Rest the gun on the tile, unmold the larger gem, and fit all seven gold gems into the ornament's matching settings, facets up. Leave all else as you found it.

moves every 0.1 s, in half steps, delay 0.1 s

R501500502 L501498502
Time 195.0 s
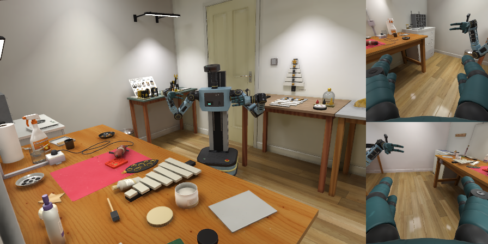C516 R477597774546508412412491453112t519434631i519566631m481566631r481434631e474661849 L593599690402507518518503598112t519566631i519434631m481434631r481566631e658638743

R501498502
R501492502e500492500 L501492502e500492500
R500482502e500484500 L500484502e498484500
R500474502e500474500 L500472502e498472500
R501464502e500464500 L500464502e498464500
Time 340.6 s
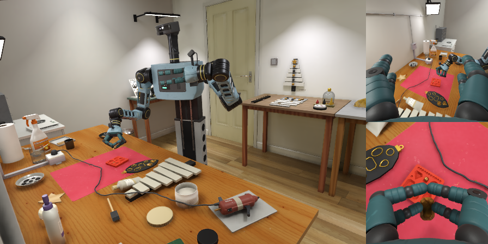C516 R393623545501577436400500498000t519494609i519507608m481515609r481485609e418599650 L483523487406507533534503594112t519566631i519434631m481434631r481566631e556561529

R613498421500460498500
R614500426500460500500
R617506431499460498500
R616514435498460500500
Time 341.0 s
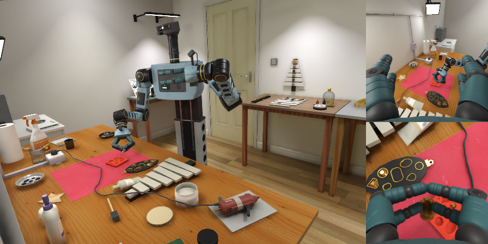C516 R412623531515577438403500476000t519494609i519507608m481515609r481485609e418599638 L483523487406507533534503594112t519566631i519434631m481434631r481566631e556561529

R607530443499462498500
R593542451498466500500
R571546463499472498500
R550540474498480500500
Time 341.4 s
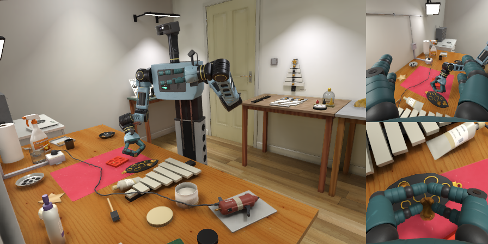C516 R430627521528577443410500456000t519494609i519507608m481515609r481485609e420599628 L483523487406507533534503594112t519566631i519434631m481434631r481566631e556561529

R528526487500488500500
R514512495500494500500
hold
hold
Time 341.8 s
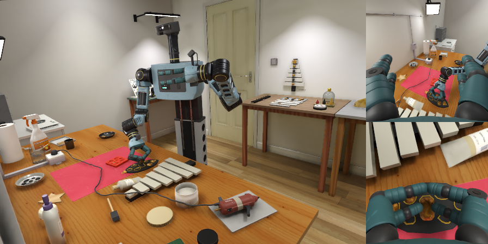C516 R437633517533577445415500448000t519494609i519507608m481515609r481485609e422598624 L483523487406507533534503594112t519566631i519434631m481434631r481566631e556561529

hold
hold
hold
R499498504
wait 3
R500512502
R500524502
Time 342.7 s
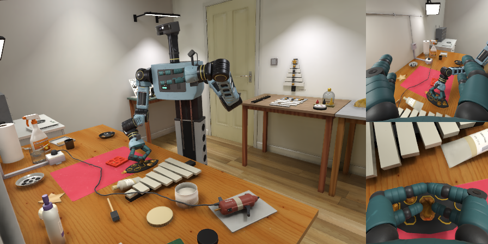C516 R437633517534577445415500448000t519494609i519507608m481515609r481485609e422598624 L483523487406507533534503594112t519566631i519434631m481434631r481566631e556561529

R500530502
R499526504
R499518504
hold
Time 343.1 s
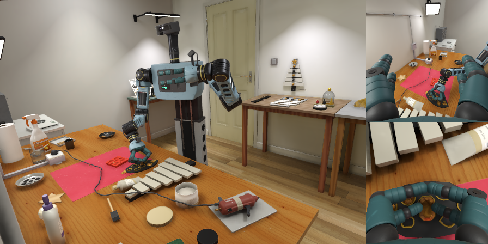C516 R437636517534577445415500448000t519494609i519507608m481515609r481485609e422598624 L483523487406507533534503594112t519566631i519434631m481434631r481566631e556561529

hold
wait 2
Rt500500499i500499499m500497498r500503498
R500498502t500495500i500504500m500500499r500500499
Rt500490501i500510501m500503500r500497500
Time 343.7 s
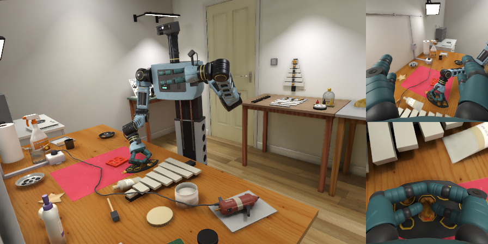C516 R437638517534577445415500448000t519493608i519507608m481515609r481485609e422598624 L483523487406507533534503594112t519566631i519434631m481434631r481566631e556561529

Rt500489501i500511501m500504500r500496500
Rr500496500
hold
hold
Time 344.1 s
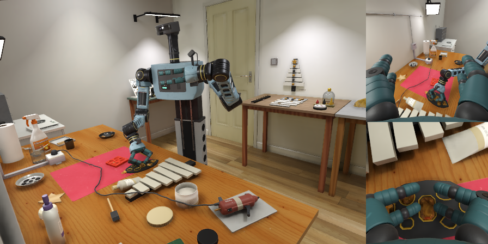C516 R437638517534577445415500448019t519482609i519518609m481518609r481482609e422598624 L483523487406507533534503594112t519566631i519434631m481434631r481566631e556561529

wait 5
R500490502
R500474502
R500462502
R500456502
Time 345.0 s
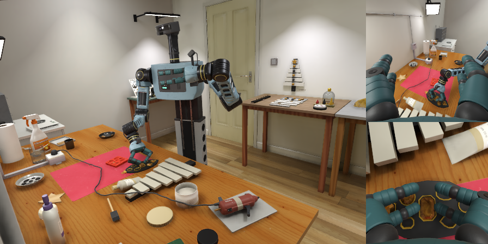C516 R437637517534577445415500448021t519481609i519519609m481519609r481481609e422598624 L483523487406507533534503594112t519566631i519434631m481434631r481566631e556561529

R499464504
hold
hold
hold
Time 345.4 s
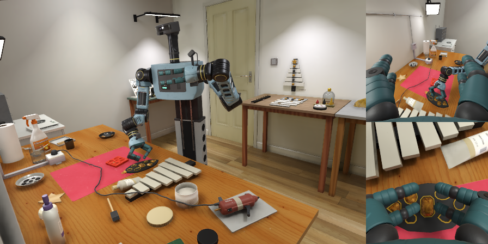C516 R437631517534577445415500448021t519481609i519519609m481519609r481481609e422598624 L483523487406507533534503594112t519566631i519434631m481434631r481566631e556561529

hold
R478482515500508500500
R455466532502520500500
R425456551504532501500
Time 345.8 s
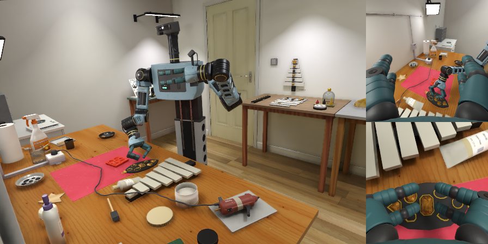C516 R435629518532577445414500450021t519481609i519519609m481519609r481481609e421598624 L483523487406507533534503594112t519566631i519434631m481434631r481566631e556561529

R407460565504538501500
R392472576506542501500
R387486580506544501500
R387496587506546501500
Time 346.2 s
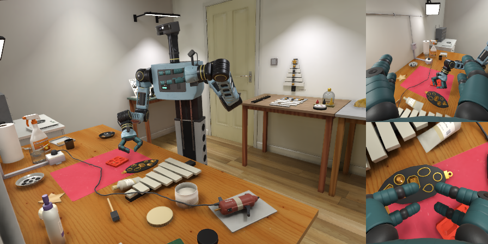C516 R420623528520578441405501469021t519481609i519519609m481519609r481481609e419599633 L483523487406507533534503594112t519566631i519434631m481434631r481566631e556561529

R388500591506546501500
R389500594506546501500
R393500596506544501500
R396502599506544501500
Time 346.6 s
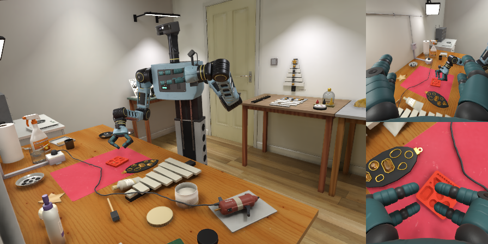C516 R401623543504580440400501495021t519481609i519519609m481519609r481481609e419600645 L483523487406507533534503594112t519566631i519434631m481434631r481566631e556561529

R398502602506544500500e505492563
R399502604506546500500e506490559
R402502607506546500500
R406502610506546500500
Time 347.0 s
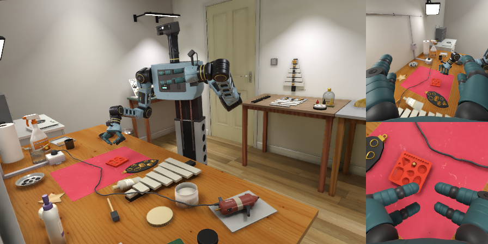C516 R384623559490582444402501520021t519481609i519519609m481519609r481481609e420598656 L483523487406507533534503594112t519566631i519434631m481434631r481566631e556561529

R409502613506546500500
R413502616507544498500
R416502617507544498500
R420502620507544498500
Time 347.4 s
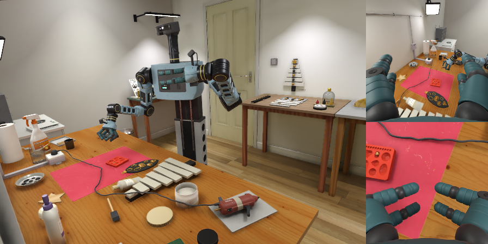C516 R368624578477584450410502544021t519481609i519519609m481519609r481481609e423596665 L483523487406507533534503594112t519566631i519434631m481434631r481566631e556561529

R422502620507546498500
R427502624507546498500
R429502626507546498500e516488527
R432502629505546497500e514488526
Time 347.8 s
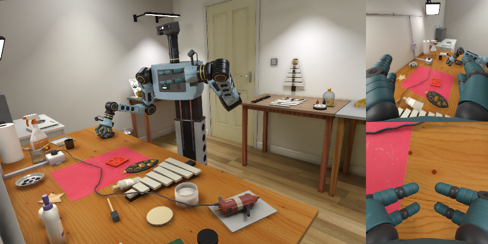C516 R355624597468586460424501565021t519481609i519519609m481519609r481481609e427595670 L483523487406507533534503594112t519566631i519434631m481434631r481566631e556561529

R436502630505544497500
R440502631505544497500
R443502634505544497500
R447506635505546495500
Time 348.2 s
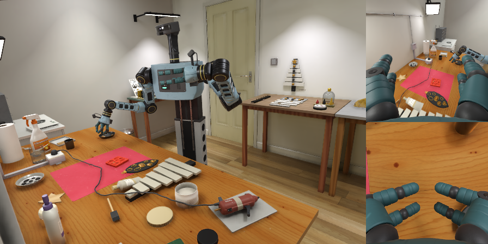C516 R344624619461587471442501582021t519481609i519519609m481519609r481481609e429593674 L483523487406507533534503594112t519566631i519434631m481434631r481566631e556561529

R451512634503546495500
R458528623503544495500
R464542610503540497500
R474546586503534497500e502500500
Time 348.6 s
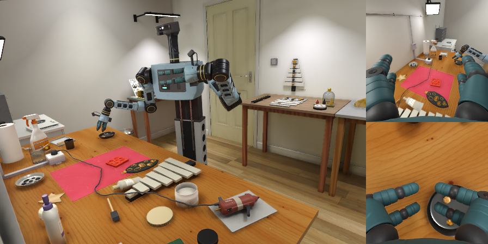C516 R336627640458589482464501593021t519481609i519519609m481519609r481481609e430592675 L483523487406507533534503594112t519566631i519434631m481434631r481566631e556561529

R482540563502526499500
R490526539
R495514519
hold
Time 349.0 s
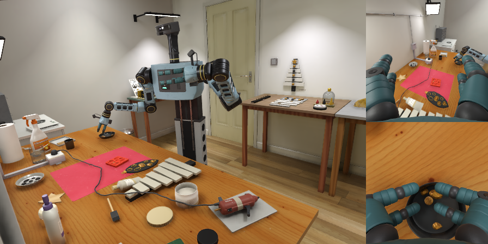C516 R333633650457590489477501597021t519481609i519519609m481519609r481481609e430592675 L483523487406507533534503594112t519566631i519434631m481434631r481566631e556561529

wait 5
R502500500
hold
hold
R501514502500502498500
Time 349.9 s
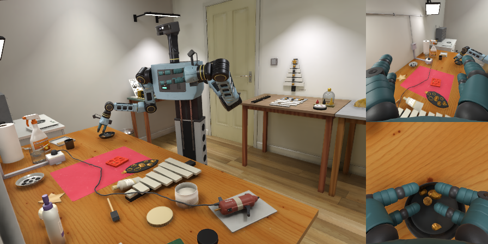C516 R333633650457590490478500597021t519481609i519519609m481519609r481481609e430592675 L483523487406507533534503594112t519566631i519434631m481434631r481566631e556561529

R499528504
R499538504
R498536501
R500530502
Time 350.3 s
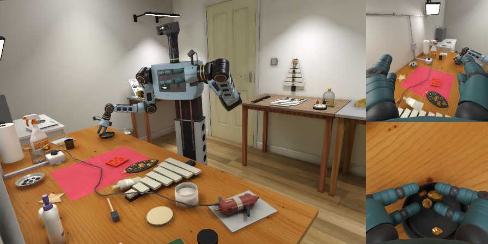C516 R333638650457590490479500598021t519481609i519519609m481519609r481481609e430593674 L483523487406507533534503594112t519566631i519434631m481434631r481566631e556561529

R500524502
R501516502
hold
hold
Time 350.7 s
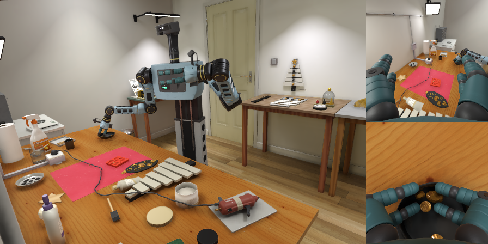C516 R332641650457590490478500598021t519481609i519519609m481518609r481481609e430593673 L483523487406507533534503594112t519566631i519434631m481434631r481566631e556561529

hold
Rr500500501
hold
Rt500505500i500495500m500495501r500505501
hold
Rt500505499i500495499m500495500r500505500
